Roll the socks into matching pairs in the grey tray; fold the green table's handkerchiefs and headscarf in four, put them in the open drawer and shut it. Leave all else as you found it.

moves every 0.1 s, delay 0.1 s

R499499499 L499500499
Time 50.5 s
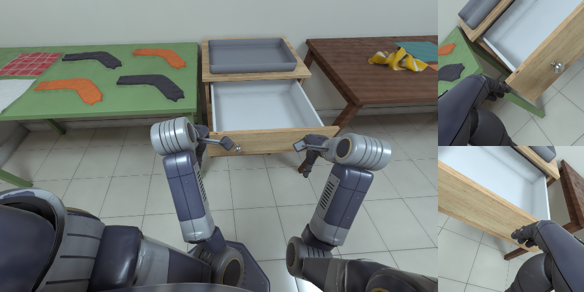C553 R572622329500600500514500599096t515488623i521606624m504606625r487607622l472604602e558631258 L486616331500600500486500401096t515512623i521394624m504394625r487393622l472396602e500616253 E509554

E510497
E535490
E568480
E597472
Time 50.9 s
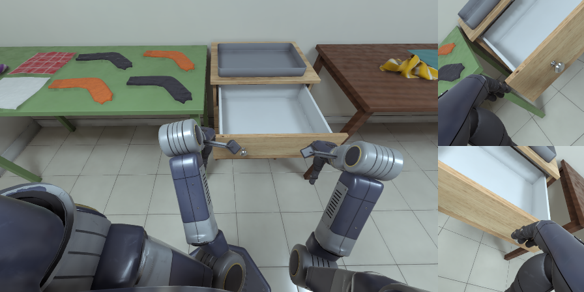C551 R579623322500600500522500598096t515488623i521606624m504606625r487607622l472604602e560632253 L495616332500600500478500402096t515512623i521394624m504394625r487393622l472396602e501616253 E513552

E612467
E609468
E589474
E555484
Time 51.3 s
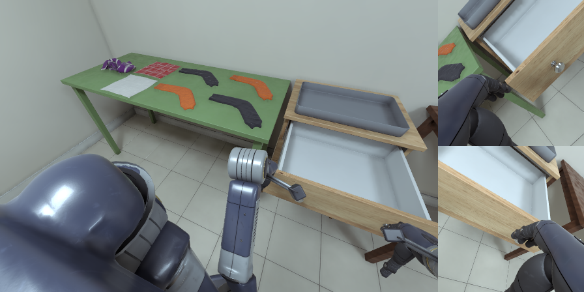C543 R611625276500600500564500577096t515488623i521606624m504606625r487607622l472604602e562634223 L540619323500600500436500423096t515512623i521394624m504394625r487393622l472396602e510619249 E540544

hold
hold
hold
hold
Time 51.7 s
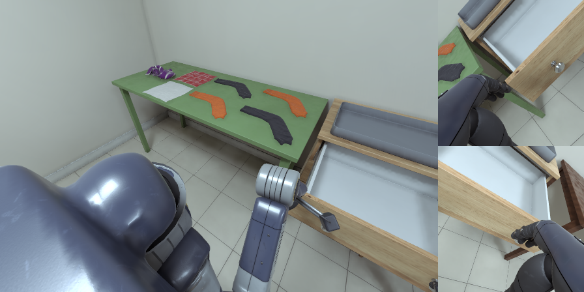C541 R616626260500600500574500568096t515488623i521606624m504606625r487607622l472604602e561635214 L552620316500600500426500432096t515512623i521394624m504394625r487393622l472396602e513619247 E548542

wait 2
L499499500
R499495500e500496500 L499495500e501495500
R499488500e500488500 L499488500e500488500
R499481500e500482500 L499481499e500482500
R499476499e503479502 L499475499e504478501
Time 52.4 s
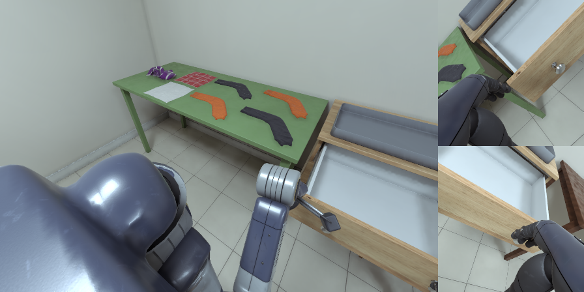C541 R616626260500600500574500568096t515488623i521606624m504606625r487607622l472604602e561635214 L552619316500600500426500432096t515512623i521394624m504394625r487393622l472396602e513619247 E548542

R499474499e504479503 L499474500e506477501
R499478500e502479502 L499479500e502479500
R499480500e500480501 L499481500e500480500
R499480500e500480500 L499480500e500480500
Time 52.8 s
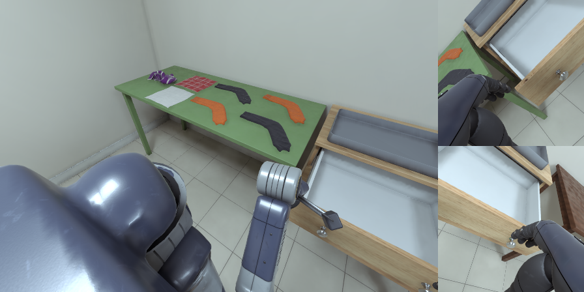C541 R616624260500600500574500568096t515488623i521606624m504606625r487607622l472604602e562634215 L552618316500600500426500432096t515512623i521394624m504394625r487393622l472396602e514618247 E548542

R499479500e501480500 L499479500e500480500
R499479500e500480500 L499480500e500480500
R499482500e498481499 L499483500e497482500
R499488500e495484496 L499488499e493486500
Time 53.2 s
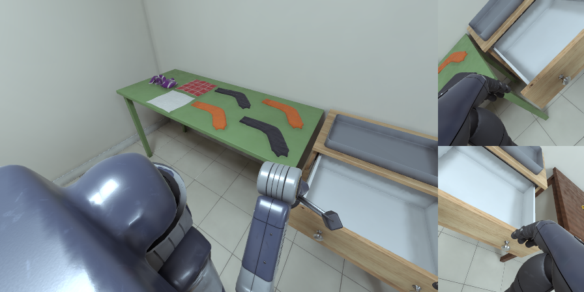C541 R616624260500600500574500568096t515488623i521606624m504606625r487607622l472604602e562634215 L552618316500600500426500432096t515512623i521394624m504394625r487393622l472396602e515618247 E548542

hold
hold
hold
hold
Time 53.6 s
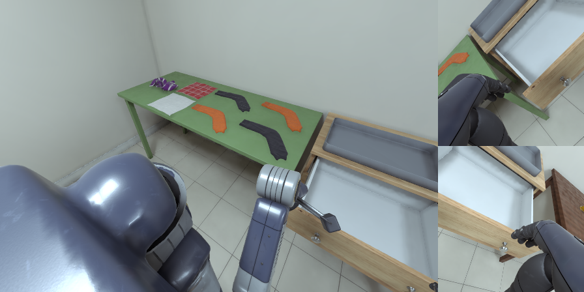C541 R616626260500600500574500568096t515488623i521606624m504606625r487607622l472604602e560635214 L552620316500600500426500432096t515512623i521394624m504394625r487393622l472396602e513620247 E548542

hold
hold
B502503501
B506508501
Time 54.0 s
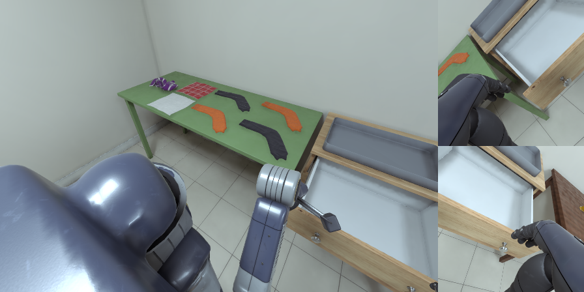C541 R616626260500600500574500568096t515488623i521606624m504606625r487607622l472604602e560635214 L552619316500600500426500432096t515512623i521394624m504394625r487393622l472396602e513619247 E548542

B510513502
B513518503
B516522504
B520526505
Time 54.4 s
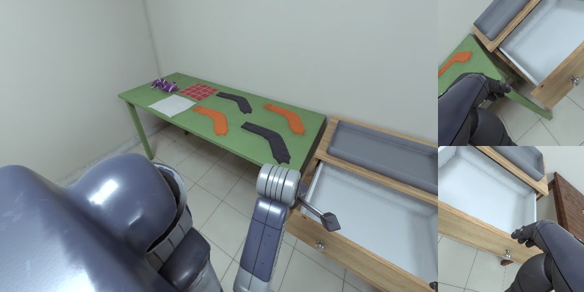C541 R616626261500600500574500568096t515488623i521606624m504606625r487607622l472604602e560635213 L552619316500600500426500432096t515512623i521394624m504394625r487393622l472396602e513619246 E548542

B523531506
B526535506
B528538507
B531541508
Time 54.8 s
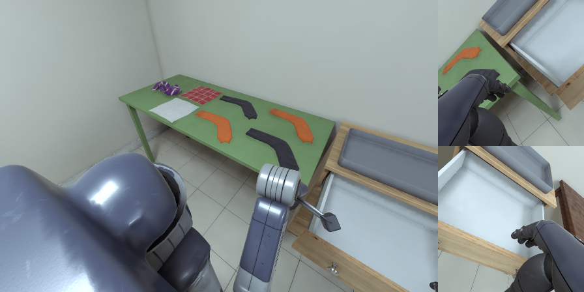C541 R616626260500600500574500568096t515488623i521606624m504606625r487607622l472604602e561635211 L552619316500600500426500432096t515512623i521394624m504394625r487393622l472396602e513619245 E548542

B533545508
B535548508
B537550509
L498500501 B539552510
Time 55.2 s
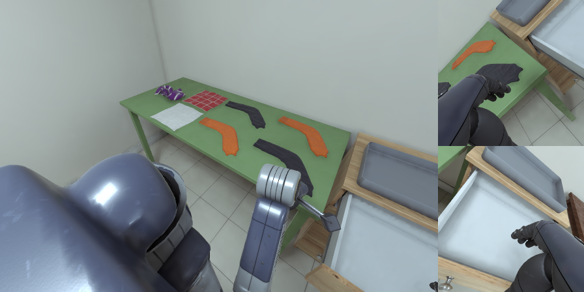C541 R616626260500600500574500568096t515488623i521606624m504606625r487607622l472604602e561635210 L552619316500600500426500432096t515512623i521394624m504394625r487393622l472396602e513619244 E548542

B540554510
B541556510
B541557510
B542557510
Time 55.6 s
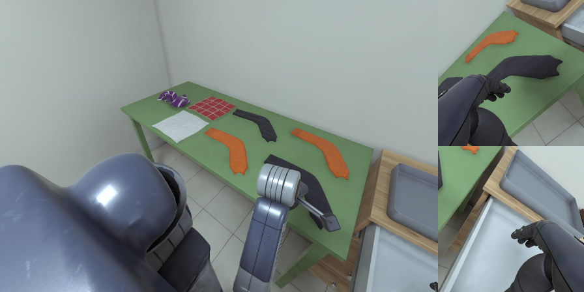C541 R616626260500600500574500568096t515488623i521606624m504606625r487607622l472604602e561635210 L552620316500600500426500432096t515512623i521394624m504394625r487393622l472396602e513619243 E548542

B542557510
B542557510
B542557510
B541556510
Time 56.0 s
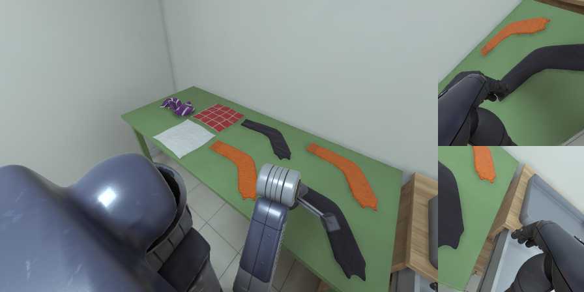C541 R616626260500600500574500568096t515488623i521606624m504606625r487607622l472604602e561635209 L552619316500600500426500432096t515512623i521394624m504394625r487393622l472396602e513619243 E548542

B540554510
R499499499 B538552510
B537550509
B535548508
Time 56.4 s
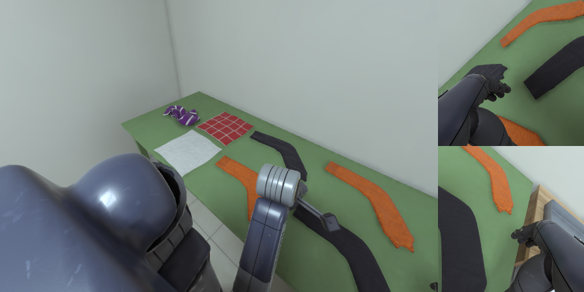C541 R616626260500600500574500568096t515488623i521606624m504606625r487607622l472604602e561635210 L552620316500600500426500432096t515512623i521394624m504394625r487393622l472396602e513619243 E548542

B533545508
B530541508
B528537507
B525534506
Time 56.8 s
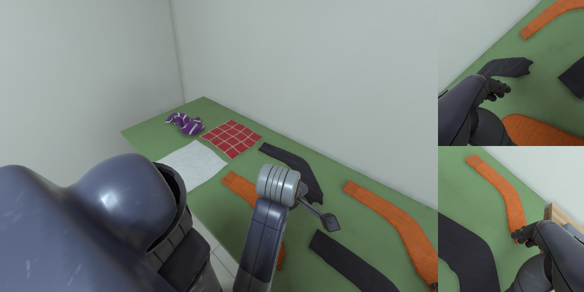C541 R616626260500600500574500568096t515488623i521606624m504606625r487607622l472604602e561635210 L552620316500600500426500432096t515512623i521394624m504394625r487393622l472396602e513619244 E548542

B522530505
B519526505
B516522504
B513517503
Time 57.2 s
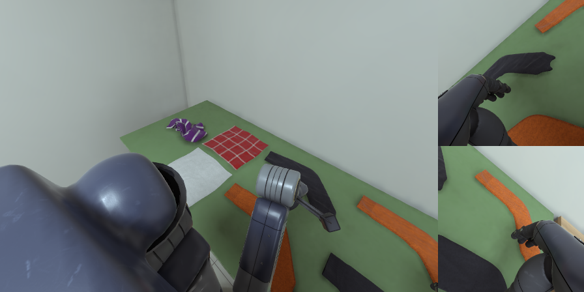C541 R616626260500600500574500568096t515488623i521606624m504606625r487607622l472604602e561635211 L552620316500600500426500432096t515512623i521394624m504394625r487393622l472396602e513619245 E548542

B509512502
B506507501
hold
hold
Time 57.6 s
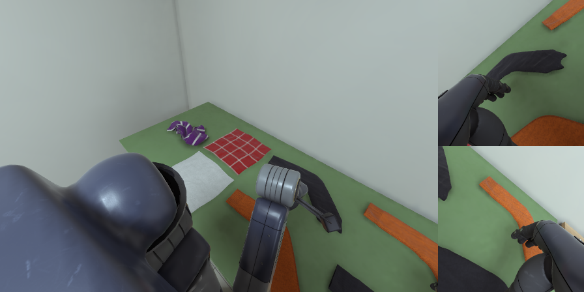C541 R616626260500600500574500568096t515488623i521606624m504606625r487607622l472604602e561635213 L552619316500600500426500432096t515512623i521394624m504394625r487393622l472396602e513619246 E548542

hold
hold
hold
hold
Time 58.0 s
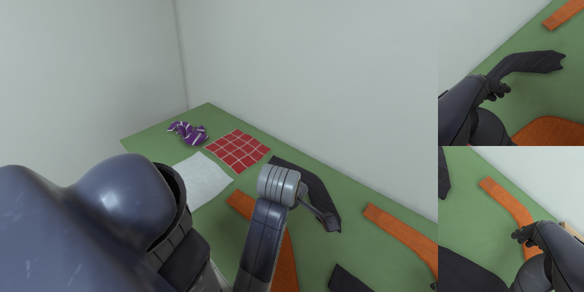C541 R616626260500600500574500568096t515488623i521606624m504606625r487607622l472604602e560635214 L552619316500600500426500432096t515512623i521394624m504394625r487393622l472396602e513619248 E548542

E492502
E469509
E437518
E405528
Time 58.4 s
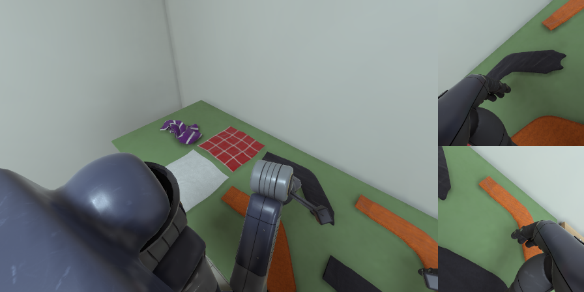C542 R614626269500600500569500573096t515488623i521606624m504606625r487607622l472604602e562634218 L546619320500600500431500427096t515512623i521394624m504394625r487393622l472396602e512619248 E544543

E383534
E375537
E383534
E407527
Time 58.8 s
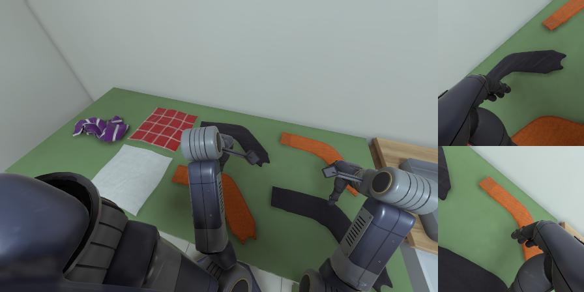C551 R582623320500600500525500597096t515488623i521606624m504606625r487607622l472604602e560632251 L498616332500600500475500403096t515512623i521394624m504394625r487393622l472396602e502616253 E515552

E442517
hold
hold
hold
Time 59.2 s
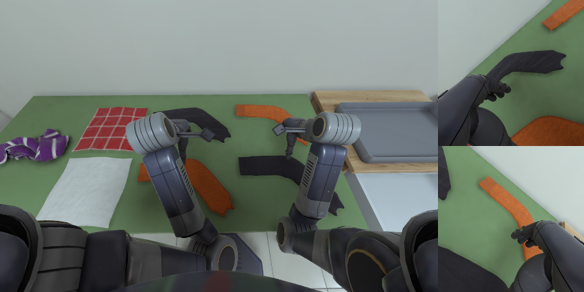C555 R557622339500600500499500600096t515488623i521606624m504606625r487607622l472604602e554630266 L472615329500600500501500400096t515512623i521394624m504394625r487393622l472396602e497615253 E500556

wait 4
L500499500
L501497503501500499500
L503495508503501499500e499500506
L505493513504501498500e497501510
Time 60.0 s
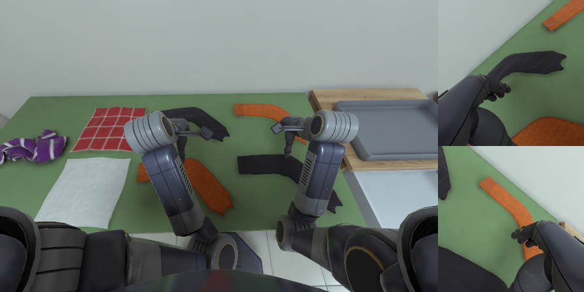C555 R556622339500600500499500600096t515488623i521606624m504606625r487607622l472604602e554630267 L472615329500600500501500400096t515512623i521394624m504394625r487393622l472396602e497615254 E500556

L506490517504501498500e497500514
L508487521506502498500e496499517
L509484524507502497500e495499519
L510481527508503497500e493499522
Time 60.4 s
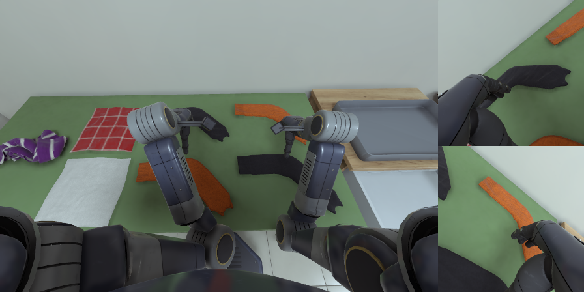C555 R556622339500600500499500600096t515488623i521606624m504606625r487607622l472604602e554630267 L475610338503600507499507400096t515512623i521394624m504394625r487393622l472396602e496615260 E500556

L510480530508503497500e490499524
L509479532508503497500e488499526
L508477533509503497500e485499528
L507477534509503498500e482499529
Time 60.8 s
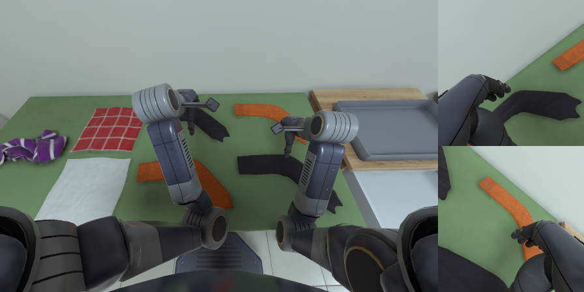C555 R556622339500600500499500600096t515488623i521606624m504606625r487607622l472604602e554630266 L480602352507598518495519402096t515512623i521394624m504394625r487393622l472396602e492614271 E500556

L505479534508503499500e479499529
L503482533507503499500e475498528
L500485532506503500500e471498527
L497489530505502501500e468498526
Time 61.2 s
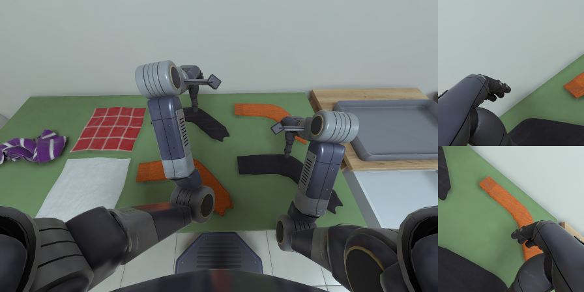C555 R556622339500600500499500600096t515488623i521606624m504606625r487607622l472604602e554630266 L482592368510595529491530405096t515512623i521394624m504394625r487393622l472396602e482613284 E500556

L494495529503501501500e465498524
L490501528501501501500e462497521
L484508527499500502500e460497518
L479514524498499502500e459497515
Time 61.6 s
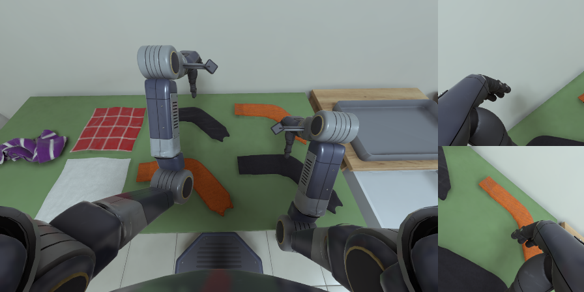C555 R556622339500600500499500600096t515488623i521606624m504606625r487607622l472604602e554630266 L480590382508594532488533406096t515512623i521394624m504394625r487393622l472396602e467612294 E500556

L475519521496498502500e459497511
L470524519494497502500e459495508
L465528516494496501500e460495504
L462531511493495501500e461496500
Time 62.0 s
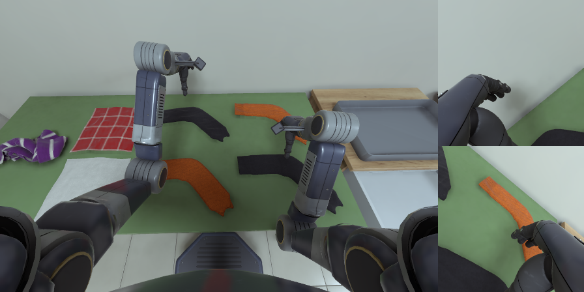C555 R556621339500600500499500600096t515488623i521606624m504606625r487607622l472604602e554630266 L469599392504597526489526404096t515512623i521394624m504394625r487393622l472396602e449610300 E500556

L460532507492494501500e464496498
L459531504493493501500e467496497
L459530501493493500500e469496495
L461529499493493500500e473495494
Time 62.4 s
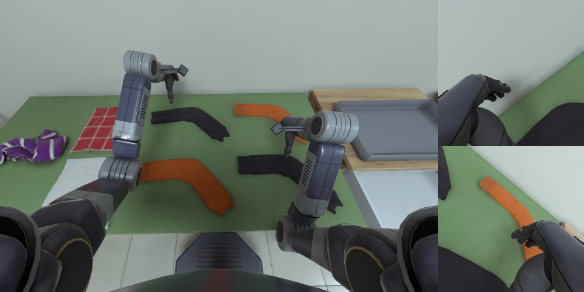C555 R557622339500600500499500600096t515488623i521606624m504606625r487607622l472604602e554630266 L451613395500599514498514401096t515512623i521394624m504394625r487393622l472396602e432608298 E500556

L463526496494493500500e477496494
L468523495494493500500e481497494
L473519494495494500500e485497495
L479513495497496500500e488497496
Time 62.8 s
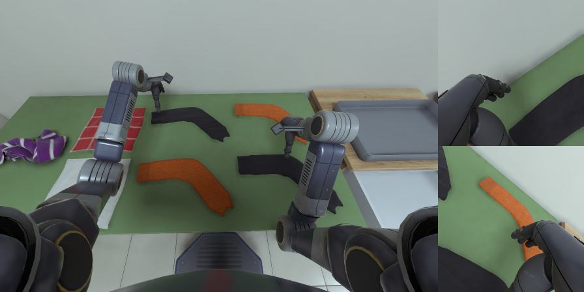C555 R557622339500600500499500600096t515488623i521606624m504606625r487607622l472604602e554630266 L434626394500600504509504400096t515512623i521394624m504394625r487393622l472396602e422607295 E500556

L486509496498497500500e492498497
L493504497
hold
hold
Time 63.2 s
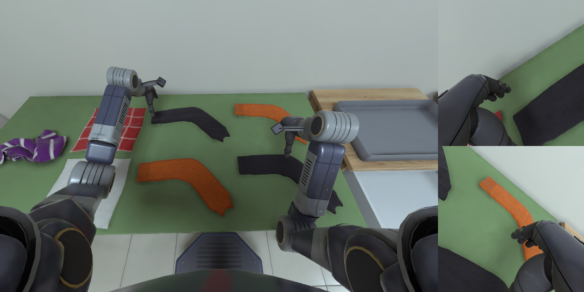C555 R557622339500600500499500600096t515488623i521606624m504606625r487607622l472604602e554630266 L427631392500600500514500401096t515512623i521394624m504394625r487393622l472396602e418606293 E500556

hold
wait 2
L501499498
hold
L501499498
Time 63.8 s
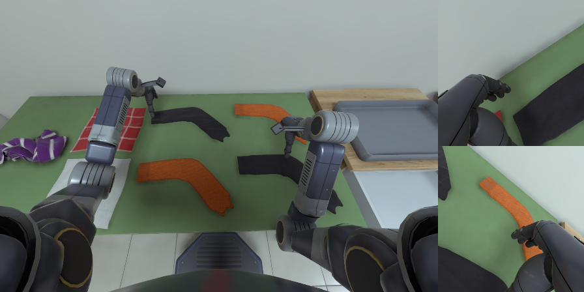C555 R557622339500600500499500600096t515488623i521606624m504606625r487607622l472604602e554630266 L428631392500600500514500401096t515512623i521394624m504394625r487393622l472396602e418606293 E500556

hold
hold
R489500504500497500500t500505501i500496501m500495500r500495500l500497502 L500500500t500495501i500504501m500505500r500505500l500503502
R477500509500493500500t500512501i500488501m500488500r500488500l500491505 L500502501t500489501i500512501m500512500r500512500l500509505
R470500513500491500500t500511501i500487501m500488500r500488500 L500504501t500488501i500513501m500512500r500512500
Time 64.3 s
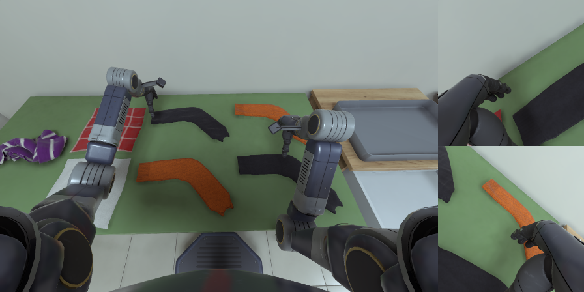C555 R553622340500600500495500600096t515491624i521603625m504603625r488604622l472603603e554630267 L428631392500600500514500401096t515509624i521397625m504397625r488396622l472397603e418606293 E500556

R468500515500490500500t500513500i500489500m500488500r500488500l501491504 L499505501t500487500i500511500m500512500r500512500l501509504
R466501515500489500500t500512500i500489500m500488500r500488500l501490503 L499505501t500488500i500511500m500512500r500512500l501510503
R465502515501488500500t500512500i500489500m500488500r500488500l501490502 L500505501t500488500i500511500m500512500r500512500l501510502
R464502516501487501500t500505500i500498500m500499500r500494500l500494501 L500505501t500495500i500502500m500501500r500506500l500506501
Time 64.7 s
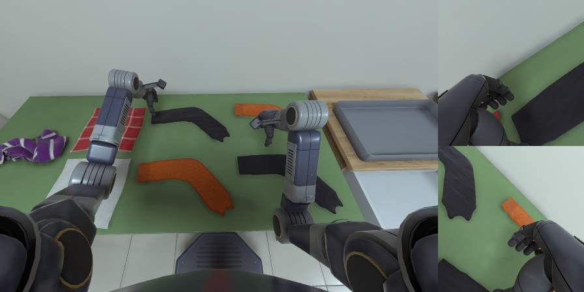C555 R538622347501600499479501598065t515507624i521586626m504587625r488587622l473589609e552629272 L427633393500600500514500401065t515493624i521414626m504413625r488413622l473411609e418607293 E500556

R465503517500486501500t501515499i500493500m500497500r500496500l500496500 L500506501t501484499i500507500m500503500r500504500l500504500
R466504518500486500500t500501500i500499500m500499500 L500506501t500499500i500501500m500501500r500502500
R467504517501486500500t501512499i500491499m500493499l500498500 L500506501t500488498i500509499m500507499l500502500
R470505516501486501500t499496500i500500499m500497500 L500506501t499505500i500500499m500503500
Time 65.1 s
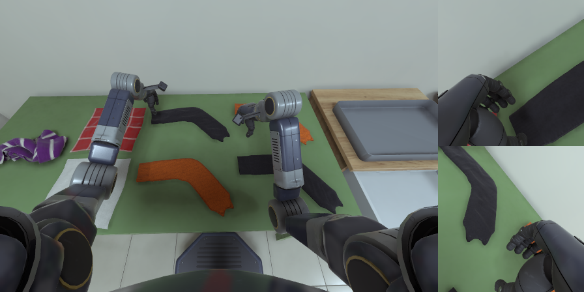C555 R522624355501600499459501591050t515517624i521580626m504583625r488581622l473583609e549626278 L427636394500600500514500401050t516483624i521420626m504417625r488419622l473417609e419607293 E500556

R472506516501486501500i500501500 L500506501i500499500
R474506516501486500500 L500506501
R477508515500487500500t500497500 L500506501
R481512514500490501500 L500505501499500500500
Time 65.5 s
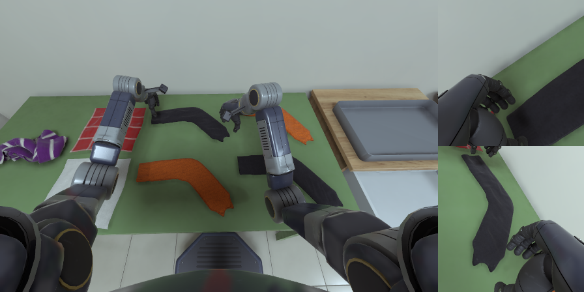C555 R510627362501600500440501580051t515514624i521581625m504581625r488581622l473583609e547622284 L427640395500600500514500401052t515486624i521419625m504420625r488419622l473417609e419607293 E500556

R483516512501492501500 L500504501
R486521511501493500500 L500504501
R488526510500495500500 L500504501
R491526508500496501500 L500504501
